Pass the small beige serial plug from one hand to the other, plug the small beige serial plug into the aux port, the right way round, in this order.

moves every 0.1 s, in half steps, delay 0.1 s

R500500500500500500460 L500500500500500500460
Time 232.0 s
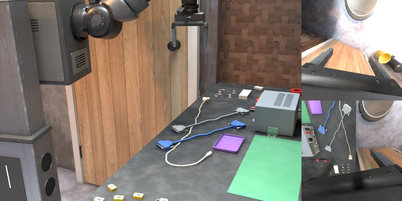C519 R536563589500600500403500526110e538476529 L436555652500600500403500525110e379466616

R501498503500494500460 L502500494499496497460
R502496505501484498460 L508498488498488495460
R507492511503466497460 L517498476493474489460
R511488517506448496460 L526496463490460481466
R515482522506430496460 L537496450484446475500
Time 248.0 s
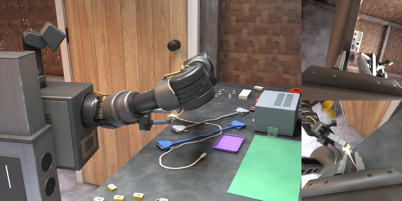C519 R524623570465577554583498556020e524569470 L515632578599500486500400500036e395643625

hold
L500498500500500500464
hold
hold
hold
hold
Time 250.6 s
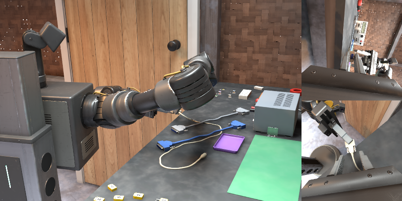C519 R525623570465577554583498556046e524569470 L519625580591513462508401485015e398624630

R491506514
R487508519
R486510521
R486510522502498501500
R486510522
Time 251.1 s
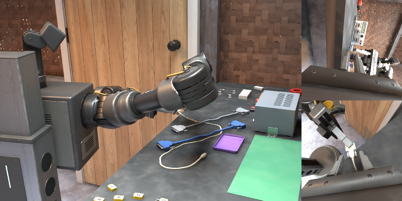C519 R522625574465577554583498556046e527570473 L519625580591513462508401485015e398624630

R486510521501498498500
R490508516
R492504510
R496502505
hold
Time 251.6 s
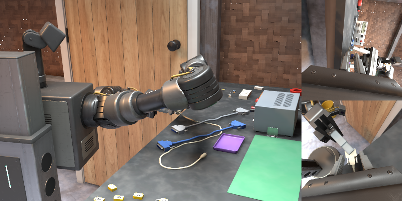C519 R519627578465577554582497557046e531571476 L519625580591513462508401485015e398624630

hold
hold
R498498499500500500460
R500498500500500500460
R500500500500500500460
R500500500500500500468
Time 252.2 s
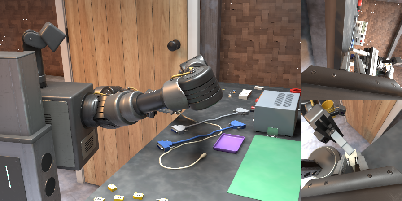C519 R519627579465577554582497557031e531572476 L519626580591513462508401485015e398624630

hold
hold
hold
hold
hold
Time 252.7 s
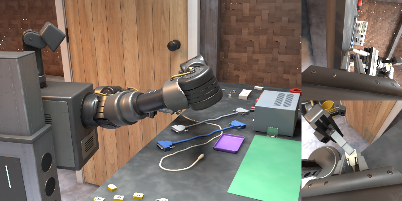C519 R519627579465577554582497557030e531572476 L519626580591513462508401485015e398624630

hold
hold
L500500500500502500525
hold
hold
hold
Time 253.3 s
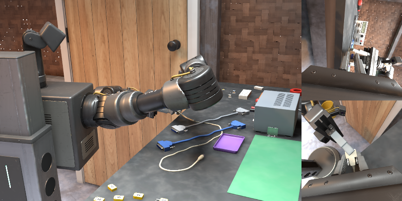C519 R519627579465577554582497557030e531572476 L519626580591513461508401485023e398624630

hold
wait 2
L497498501
L494498504
L485496514
L474494525
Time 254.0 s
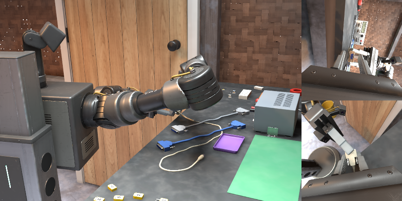C519 R519627579465577554582497557030e531572476 L519625581591513461508401485040e397624631

R504504508498506499500 L467492533
R509508516498512499500 L468492531
R523512530496526501500e513494522 L476494525
R538514543494538500500 L486496516
R551514559492552499500
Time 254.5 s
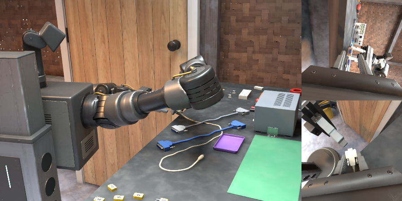C519 R523629583472578556588499547030e534571481 L512624587591513461508401485040e390623637

R563510567492562499500
R575504569494566500500
R580500567496564499500
R583498559496560499500
R587496555496556499500e511466576
